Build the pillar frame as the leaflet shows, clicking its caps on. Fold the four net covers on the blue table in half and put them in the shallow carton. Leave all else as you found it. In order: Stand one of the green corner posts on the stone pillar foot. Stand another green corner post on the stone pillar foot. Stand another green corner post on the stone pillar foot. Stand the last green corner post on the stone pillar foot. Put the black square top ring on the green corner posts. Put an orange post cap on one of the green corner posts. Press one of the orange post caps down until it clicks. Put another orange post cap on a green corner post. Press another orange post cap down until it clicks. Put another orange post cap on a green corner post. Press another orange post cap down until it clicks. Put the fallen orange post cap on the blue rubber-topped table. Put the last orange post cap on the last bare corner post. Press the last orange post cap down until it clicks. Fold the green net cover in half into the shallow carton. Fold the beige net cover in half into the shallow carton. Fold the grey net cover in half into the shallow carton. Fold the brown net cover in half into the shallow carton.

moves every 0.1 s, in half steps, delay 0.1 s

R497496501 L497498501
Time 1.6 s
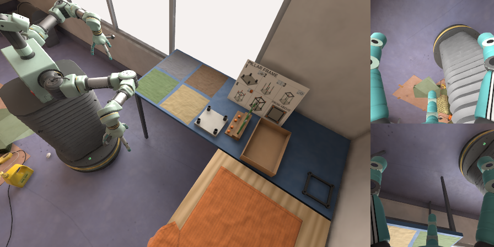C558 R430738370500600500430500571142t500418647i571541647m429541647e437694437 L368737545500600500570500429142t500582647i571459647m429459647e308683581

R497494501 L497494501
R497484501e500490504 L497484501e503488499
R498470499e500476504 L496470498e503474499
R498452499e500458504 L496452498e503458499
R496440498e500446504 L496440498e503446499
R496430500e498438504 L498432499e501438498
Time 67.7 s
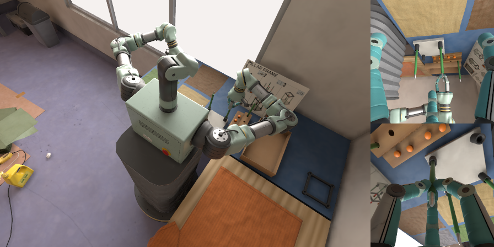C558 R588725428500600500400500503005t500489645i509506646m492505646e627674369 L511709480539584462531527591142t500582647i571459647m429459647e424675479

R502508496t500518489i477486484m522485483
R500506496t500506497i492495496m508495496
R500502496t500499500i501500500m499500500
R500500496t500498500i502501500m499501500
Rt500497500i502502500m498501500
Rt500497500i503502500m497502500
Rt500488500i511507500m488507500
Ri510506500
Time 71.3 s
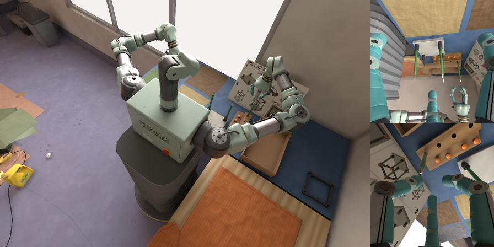C558 R623709435500600500400500503036t500475647i522513646m477513646e630659365 L511709481539584462531527591142t500582647i571459647m429459647e423675479

R521498502
hold
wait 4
R497498496
hold
R497498496
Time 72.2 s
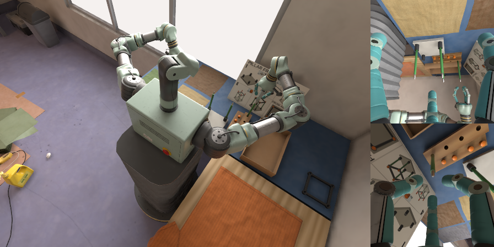C558 R627709436500600500400500503036t500475647i522513646m477513646e629658365 L511709481539584461531527591142t500582647i571459647m429459647e423675479

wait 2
R499506497
R499514497
R499526497
R499534497
R499540497
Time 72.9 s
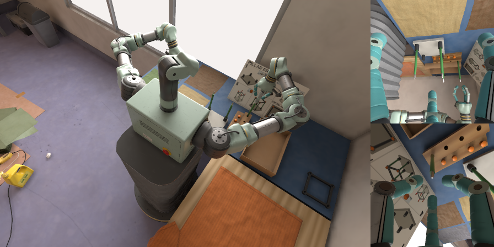C558 R627711436500600500400500503036t500475647i522513646m477513646e630660365 L511709481539584461531527591142t500582647i571459647m429459647e423675479

R499542497
R501544498
R501544498
R499544497
R499542497
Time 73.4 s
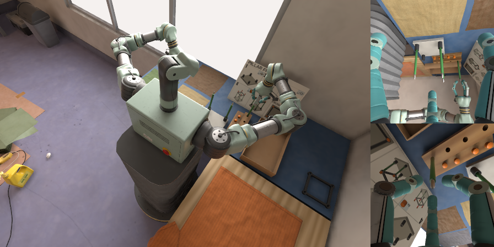C558 R627720436500600500400500503036t500475647i522513646m477513646e630665365 L511709481539584461531527591142t500582647i571459647m429459647e423675479

R500536496
R500528496
hold
R499506497
hold
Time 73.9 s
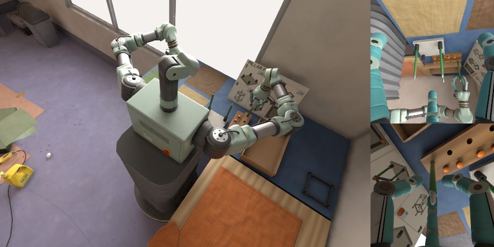C558 R627728436500600500400500503036t500475647i522513646m477513646e629670365 L511709481539584461531527591142t500582647i571459647m429459647e423675479

hold
Rt500506500i497498501m504498501
hold
Rt500506500i496498500m504497500
Rt500506500i495497500m505496500
Rt500506500i495497500m505497500
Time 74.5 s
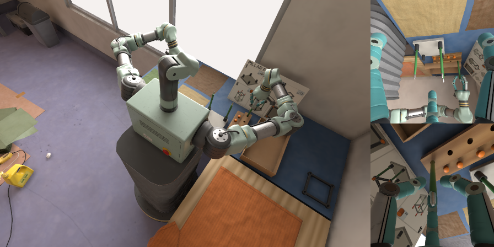C558 R627728436500600500400500503026t500481647i519511647m481511647e629670365 L511709481539584461531527591142t500582647i571459647m429459647e423675479

Rt500506500i495497500m505497500
Rt500506500i495497500m506497500
Rt500506500i495497500m506497500
Rt500506500i495497500m506497500
Rt500506499i495497499m506497499
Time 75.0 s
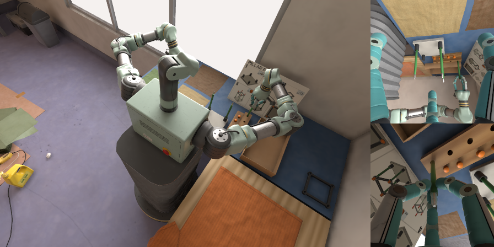C558 R627728436500600500400500503010t500490647i513508647m488507648e629670365 L511709481539584461531527591142t500582647i571459647m429459647e423675479

Rt500510494i487492492m513492492
Rt500518487i476486482m524486481
Rt500525481i468481472m532481471
Rt500524483i469483474m531482473
hold
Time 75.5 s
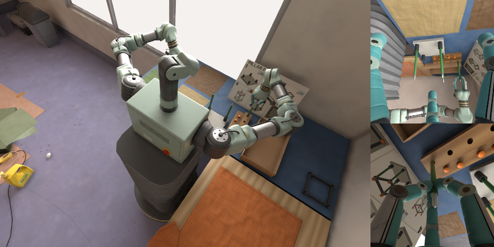C558 R627728436500600500400500503004t500492646i511506646m490505646e629670365 L511709481539584461531527591142t500582647i571459647m429459647e423675479

hold
R499486497
R499474497
R499464497
R499460497
R499460497
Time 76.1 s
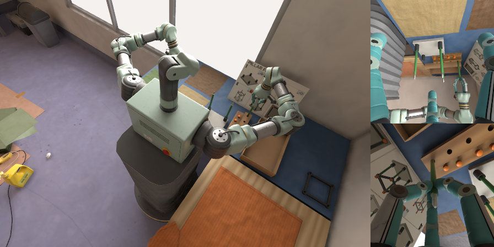C558 R627725436500600500400500503004t500493646i511506646m490505646e630668365 L511709481539584461531527591142t500582647i571459647m429459647e423675479

R499460497
R497458496
R496456495
R496452495
R491454491
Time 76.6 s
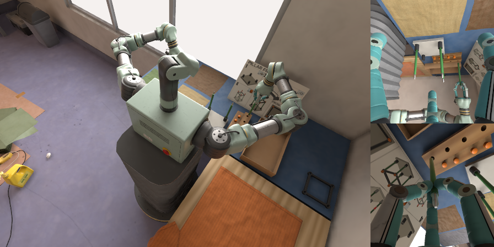C558 R627717436500600500400500503004t500493646i511506646m490505646e630663365 L511709481539584461531527591142t500582647i571459647m429459647e423675479

R471464473
R446480453e511506474
R426490435
R418494429
R416496428t500523485i468484474m531484474
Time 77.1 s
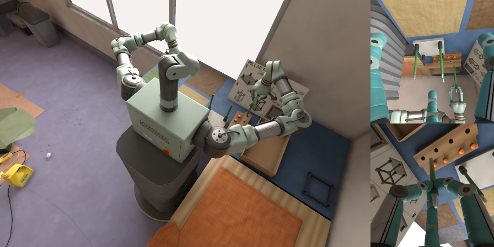C558 R618711429500600500400500503004t500493646i511506646m490505646e631661360 L511709481539584461531527591142t500582647i571459647m429459647e423675478

R416496428
R416498428
R419498432
R428498444
R438498460
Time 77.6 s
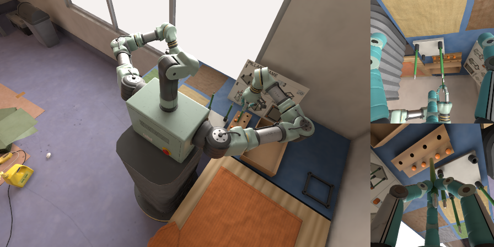C558 R601711415501600501400501503004t500493646i511506646m490506646e633664353 L511709481539584461531527591142t500582647i571459647m429459647e423675478

R434498467
R424498469
R415498464
R412498462
R410500461
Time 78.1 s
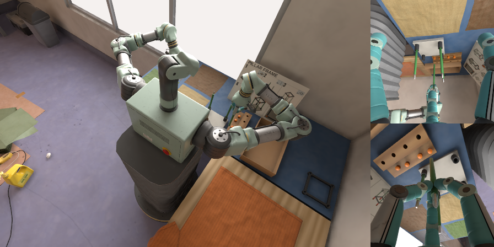C558 R586711408500600500400500503004t500493646i511506646m490506646e632666356 L511709481539584461531527591142t500582647i571459647m429459647e423675478

R412500462
R425500467
R440500473
R464498483
hold
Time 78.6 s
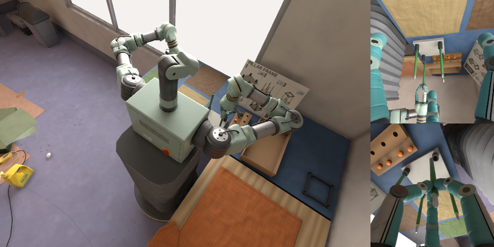C558 R570712401501600500400501503004t500493646i511506646m490506646e629670366 L511709481539584461531527591142t500582647i571459647m429459647e423675478

hold
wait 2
R499498497
Rt500522485i468485473m531483473
R502502496499500502500
R503506495500500504500
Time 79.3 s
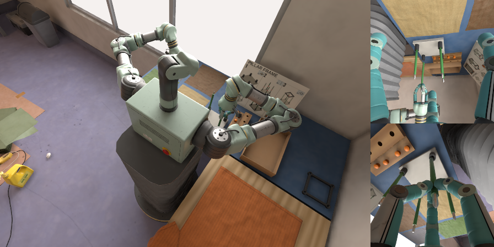C558 R569712401500600500400500503004t500493646i511506646m490506646e628670368 L511709481539584461531527591142t500582647i571459647m429459647e423675478

R506510494499500506500
R506512494501500507500
R506512497501500507500
R506512497502500505500
R504510497
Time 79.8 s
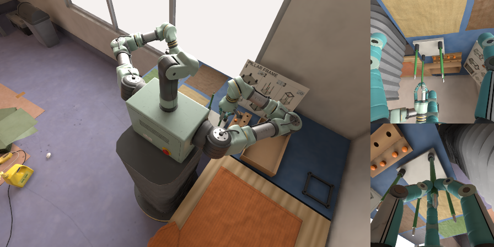C558 R570714400496600500400496503004t500493646i511506646m490505646e629673364 L511709481539584461531527591142t500582647i571459647m429459647e423675479

R502510496
R499510497
R499510497
R499510497
R499508497t500522486m532484473
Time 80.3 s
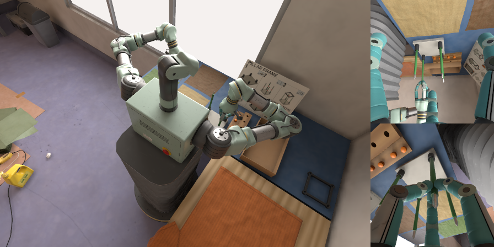C558 R570717400495600500400495503004t500493646i511506646m490505646e630675362 L511709481539584461531527591142t500582647i571459647m429459647e423675479

R499506497
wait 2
R499502497
R500506496
R500512496
R500516496
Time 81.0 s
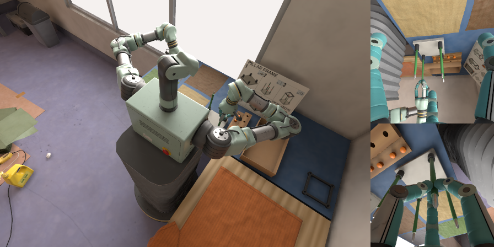C558 R570718400495600500400495503004t500493645i511506646m490506646e629676362 L511709481539584461531527591142t500582647i571459647m429459647e423675479

R499520497
R501522498
R501524498
R502524496
R500524496
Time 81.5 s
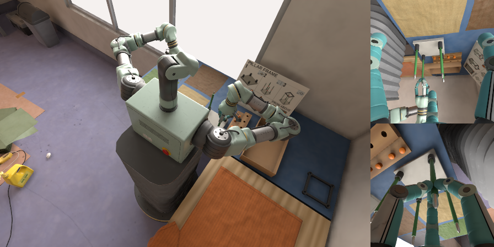C558 R570721400495600500400495503004t500493645i511506646m490506646e629678361 L511709481539584461531527591142t500582647i571459647m429459647e424675479

R500524496
R500524496
R500524496
R500520496
R499516497
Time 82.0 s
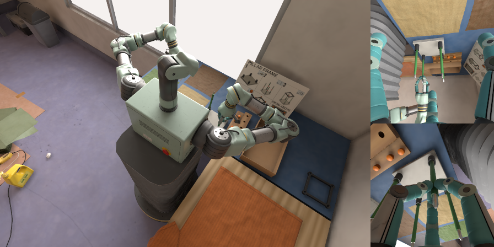C558 R570725400495600500400495503004t500493645i511506646m490506646e629680360 L511709481539584461531527591142t500582647i571459647m429459647e424675479

R499512497
hold
R500512496
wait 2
R500508496t500511494i482492489m518491489
R500506496t500499500i499500500m501500500
R500502496t500498500i501500500m499500500
R500500496t500497500i502501500m498501500
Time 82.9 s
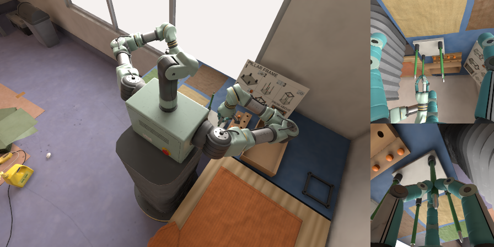C558 R570725401495600501400495503006t500492646i511507646m490506647e629681360 L511709481539584461531527591142t500582647i571459647m429459647e424675479

Rt500497500i502501500m498501500
Rt500490500i506504500m494504499
Rt500483501i513508500m486508499
R499496497i510506501m489507500
Ri506503500m493504500
